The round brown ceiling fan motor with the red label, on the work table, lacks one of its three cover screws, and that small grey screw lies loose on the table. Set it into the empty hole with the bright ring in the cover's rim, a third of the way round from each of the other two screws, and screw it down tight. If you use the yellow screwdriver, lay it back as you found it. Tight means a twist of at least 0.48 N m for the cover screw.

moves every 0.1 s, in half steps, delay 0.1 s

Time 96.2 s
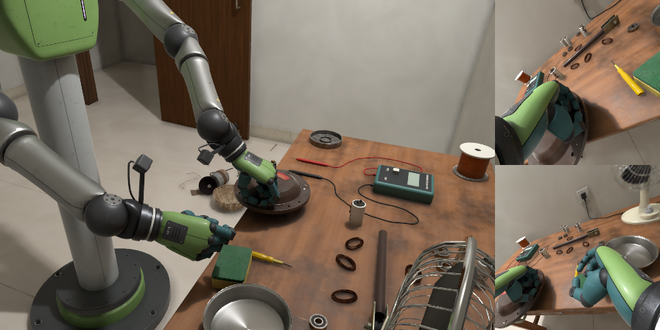C530 R495623407554550568579497439005t518533607i518561608m506544574r490540566l478539559e382575431 L514638444509600498407509535000t518465606i519446608m506457574r490460566l479461559e462563531

L499500498498572501500t500495498i501505497m500500497r500500497
L499500498498560501500t500497499i500503498m500500499r500500499
L500500500498534501500t501500500i500501500m500500501r500500501l500500501
L498500501500500500500t500501500i500499500m500500502
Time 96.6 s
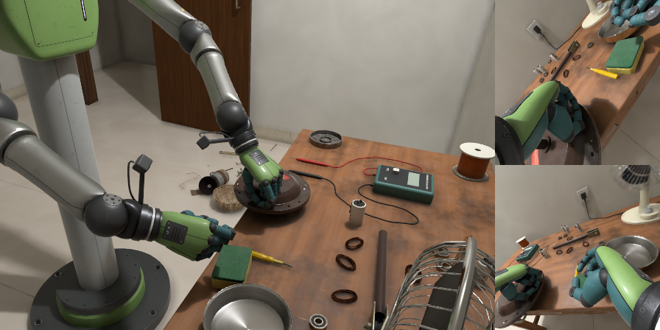C530 R495623407554550568579497439005t518533607i518561608m506544574r490540566l478539559e382575431 L514638444506600494436509577000t517464606i519445608m507456570r490460562l479461557e470562541

L499502502501464502500t500502500i500499500
L501502502500438500500t499503500i500498499
L500500500500428500500t500504500i500497499
L500500500500426500500t500497500i499500500m500500502r500500502l501500502e457496438
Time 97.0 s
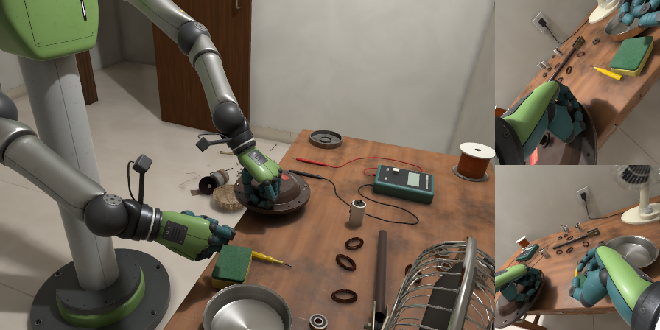C530 R495623407554550568579497439005t518533607i518561608m506544574r490540566l478539559e382575431 L514638444507600495422508562001t518466606i519444608m507456572r490460564l478461558e468563539

L498500501499430498500i500499501e451488427
L499498498499436498500
L498498501502454499500t500501500i500501500
L498500501502476499500t501498498i501504498m500500499r500500499l500500499
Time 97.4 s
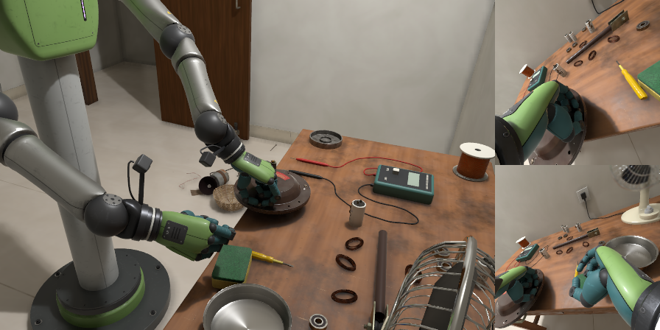C530 R495623407554550568579497439005t518533607i518561608m506544574r490540566l478539559e382575431 L514638444508600498402509515001t517465606i519442608m507457574r490460566l479461560e457561524

Lm500500497r500500498l500500498
L500498500500496500500t500497499i500504498r500500497l500500497
L502498499500508500500i500503499m500500497
L502500499500530500500t500496499r499499498l500499498
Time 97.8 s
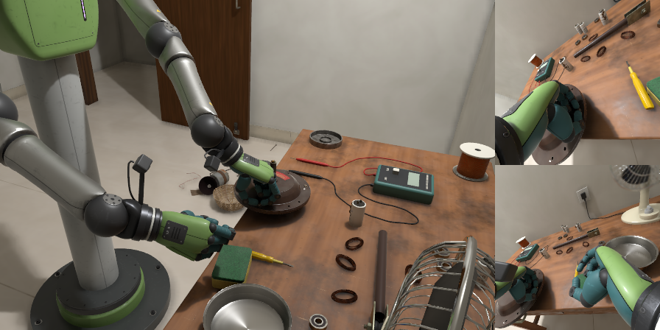C530 R495623407554550568579497439005t518533607i518561608m506544574r490540566l478539559e382575431 L514638444508600500400508505000t518464605i519445607m507456571r491460563l479461557e453560520

L502500499500544500500i501504498m500500498r499499498
L502500499500552500500t501494498i501505498m500500498l500499498
L502500499500564500500t500493497i501506497m500500498r500499498
L502500499500572500500m500500498e548498563
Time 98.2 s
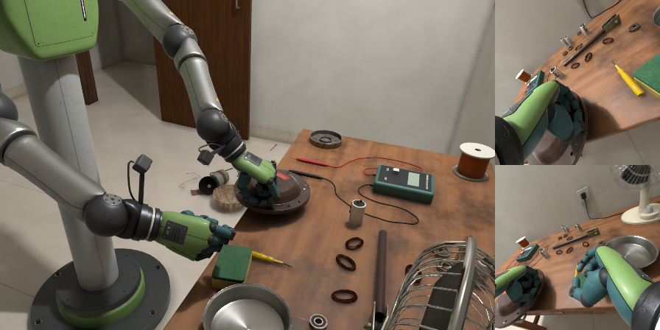C530 R495623407554550568579497439005t518533607i518561608m506544574r490540566l478539559e382575431 L514638444508600498406509533000t518465606i519445607m507456569r490459561l479460555e462563531

L502502499500576500500t500492496i501507496m500500498r500499498l500500499e539490549
L500500500500568500500t500494497i501505497r500500499e528488531
L500500500498540501500t500498499i500502499m500500501r500501500
L500500500498508501500t500501500i500499500r500500501l500500501
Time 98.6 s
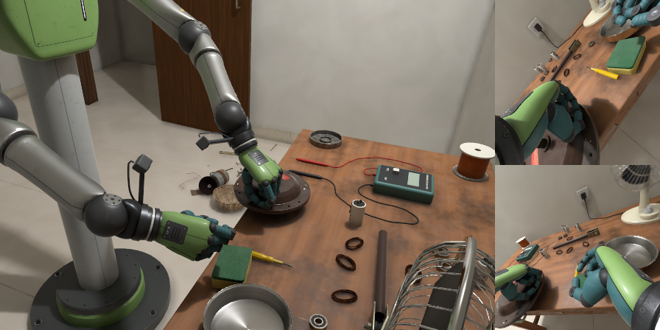C530 R495623407554550568579497439005t518533607i518561608m506544574r490540566l478539559e382575431 L514638444506600494438508578000t518464606i519445608m507456567r490458559l478460554e470561541

L501502502500472500500t500502500r500500501
L501502502500442500500t500503501i500498500
L498500501498428501500t500504500i500497500
L498500501500426500500t499499500i500502500m499500506r500501506l501501505
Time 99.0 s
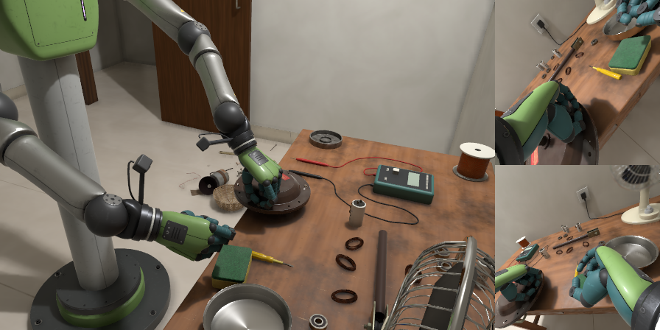C530 R495623407554550568579497439005t518533607i518561608m506544574r490540566l478539559e382575431 L514638444507600495424508564001t518466606i519444608m507456568r490459560l478459555e468563539

L498500499499430498500t499495500i500505500
L498500499501436498500
L498500501502448499500t500500499i500501499
L498502501502470499500t502497497i501503497m500500499r500500499l500500499
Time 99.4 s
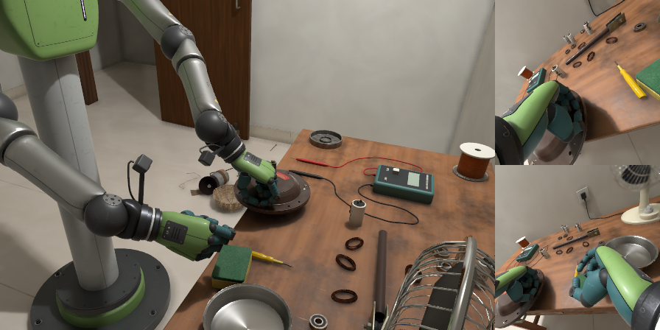C530 R495623407554550568579497439005t518533607i518561608m506544574r490540566l478539559e382575431 L514638444509600498402509518000t517465607i519445609m506457573r490460566l479461560e457562525

Lm500500498r500500497l500500498
L498500501500496500500t501496499i501504499m500500497l500500497
L500500500500504500500i500504498r500500497
L502500499500526500500t500495499i500505498m500500497l501500498
